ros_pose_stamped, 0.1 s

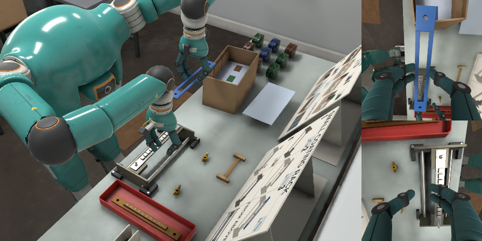R 416 -45 94, 1 -2 -100, -100 0 -1, 28, tips 0 -23 145, 12 22 146, -12 23 147. L 374 177 190, 0 0 -100, 100 -2 0, 24, tips 0 22 145, 12 -19 146, -12 -19 146. Base. Camera 867 -608 858, -42 61 -68, 83 56 -1
right_pose: {position: {x: 0.4161, y: -0.0446, z: 0.0940}, orientation: {x: 0.706, y: -0.708, z: 0.008, w: 0.004}}
right_gripper: {position: 0.0280}
right_thumb: {thumb_x: 0.0000, thumb_y: -0.0227, thumb_z: 0.1451}
right_index: {index_x: 0.0115, index_y: 0.0219, index_z: 0.1462}
right_middle: {middle_x: -0.0115, middle_y: 0.0229, middle_z: 0.1467}
left_pose: {position: {x: 0.3745, y: 0.1772, z: 0.1903}, orientation: {x: -0.713, y: -0.701, z: -0.001, w: 0.001}}
left_gripper: {position: 0.0239}
left_thumb: {thumb_x: 0.0000, thumb_y: 0.0217, thumb_z: 0.1455}
left_index: {index_x: 0.0115, index_y: -0.0192, index_z: 0.1465}
left_middle: {middle_x: -0.0115, middle_y: -0.0193, middle_z: 0.1460}
base: {forward: 0.0000, left: 0.0000, turn_left: 0.000}

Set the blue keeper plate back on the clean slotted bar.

right_pose: {position: {x: 0.4630, y: -0.0726, z: 0.0930}, orientation: {x: 0.706, y: -0.708, z: 0.009, w: 0.004}}
right_gripper: {position: 0.0294}
right_thumb: {thumb_x: 0.0000, thumb_y: -0.0241, thumb_z: 0.1451}
right_index: {index_x: 0.0115, index_y: 0.0216, index_z: 0.1461}
right_middle: {middle_x: -0.0115, middle_y: 0.0231, middle_z: 0.1467}
left_pose: {position: {x: 0.3740, y: 0.1351, z: 0.1803}, orientation: {x: -0.713, y: -0.701, z: 0.000, w: 0.001}}
left_gripper: {position: 0.0094}
left_thumb: {thumb_x: 0.0000, thumb_y: -0.0007, thumb_z: 0.1363}
left_index: {index_x: 0.0115, index_y: 0.0013, index_z: 0.1379}
left_middle: {middle_x: -0.0115, middle_y: -0.0008, middle_z: 0.1384}
